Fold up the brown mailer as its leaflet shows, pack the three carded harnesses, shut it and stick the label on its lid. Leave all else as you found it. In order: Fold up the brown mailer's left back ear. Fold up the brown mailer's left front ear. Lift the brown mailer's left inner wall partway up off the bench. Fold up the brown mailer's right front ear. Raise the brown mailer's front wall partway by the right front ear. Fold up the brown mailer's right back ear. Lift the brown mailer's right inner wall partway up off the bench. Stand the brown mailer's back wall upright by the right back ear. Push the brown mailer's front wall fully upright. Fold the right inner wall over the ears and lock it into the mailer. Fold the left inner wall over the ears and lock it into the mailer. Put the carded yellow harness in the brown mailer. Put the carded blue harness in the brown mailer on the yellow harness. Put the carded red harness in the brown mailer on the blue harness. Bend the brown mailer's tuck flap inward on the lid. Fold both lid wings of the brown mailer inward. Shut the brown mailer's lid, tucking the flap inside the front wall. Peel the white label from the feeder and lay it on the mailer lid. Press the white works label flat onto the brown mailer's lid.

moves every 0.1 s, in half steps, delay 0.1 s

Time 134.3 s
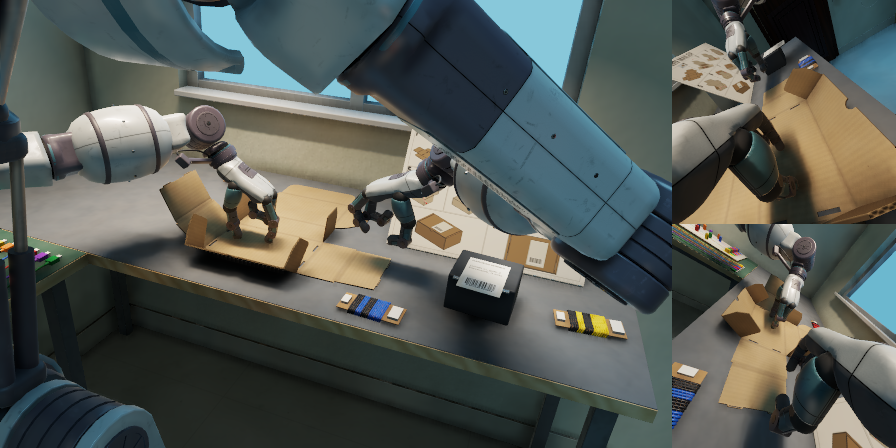C526 R530631489492599507418489556027t524525633i525591635m508554593e579562366 L460643509500600501402499518032t522478653i521406654m509445582e350586447

R503564497
R501528504 Lt500495500m500500501
hold
R501504502
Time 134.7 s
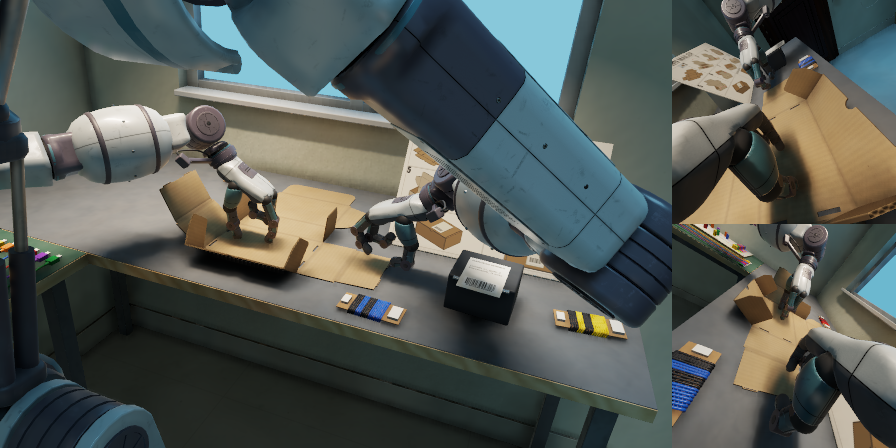C526 R531641488491599506417490555027t524525633i525591635m508554593e577566365 L460643509500600501402499518032t522478653i521406654m509445582e350586447

hold
hold
R499518504
R498532507500500500500
R493542506
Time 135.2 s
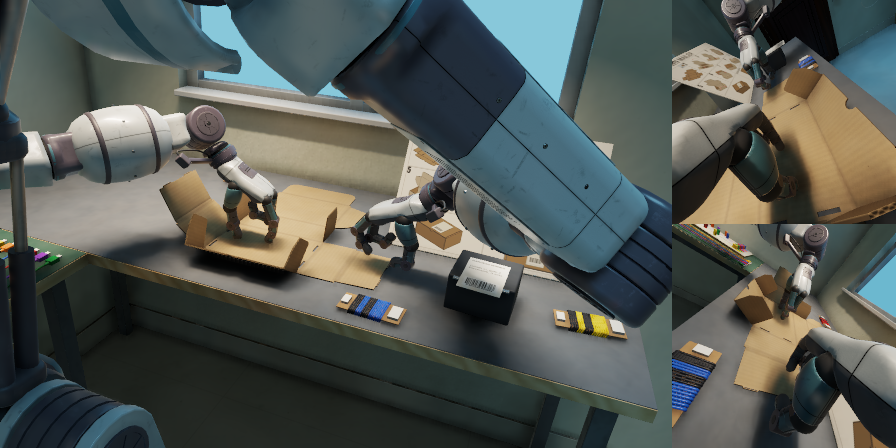C526 R532642487492599506417490555027t524525633i525591635m508554593e577566366 L460643509500600501402499518032t522478653i521406654m509445583e350586447

R494540508
R486528508
R480514511
R472512512t500500501
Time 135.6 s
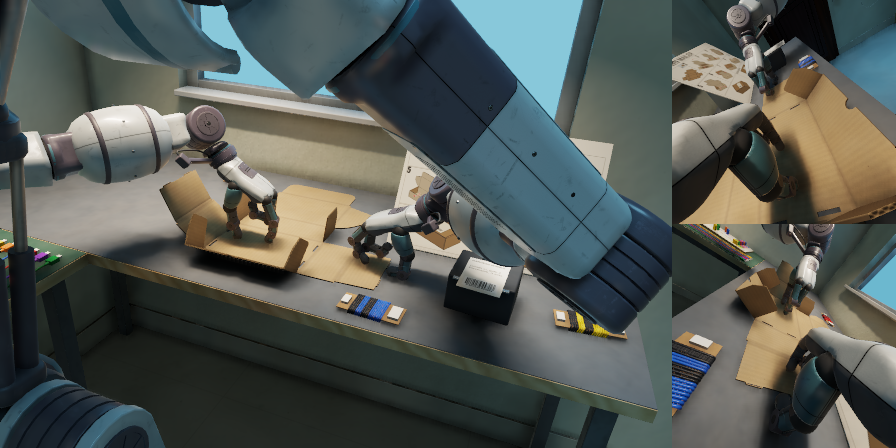C526 R530648488492599506417490555026t524526632i525591635m508554593e574569367 L460643509500600501402499518032t522478653i521406654m509445583e350586447

R474512511t500499502
R476512511
Rt501502501
Lt500495500i500502501
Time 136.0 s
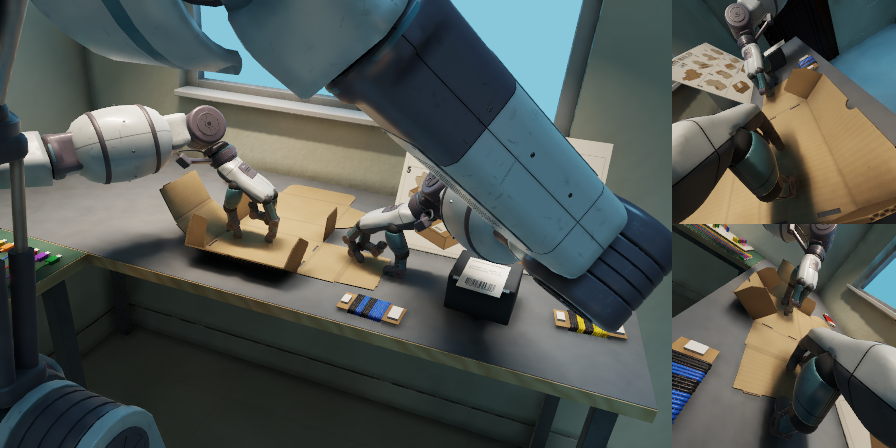C526 R528647489493600505417491555029t523523634i525591635m508554593e574569368 L461643509499600501402499518032t521479653i522407654m509445583e350586447

Rt502504499 Lm500500501
Rt502505499 Lt500496500
R488510507t502506499 Lt500497500i500501500m500500502
R493500504 Lm500500503
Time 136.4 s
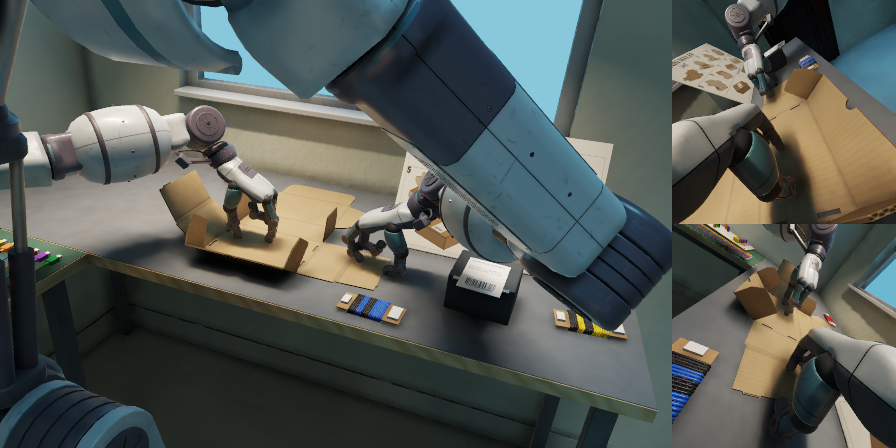C526 R527647489493600505417492555030t523522634i525591635m508554593e573569369 L461643509500600501402500518032t521479653i522407655m509445584e350586447

R493488504t503507498 Lt500498500i500499500m500500504
R491476506t503507498e510488497
R486464510t504508497 Lm500500503
R478460512 Lt500497500i500501500
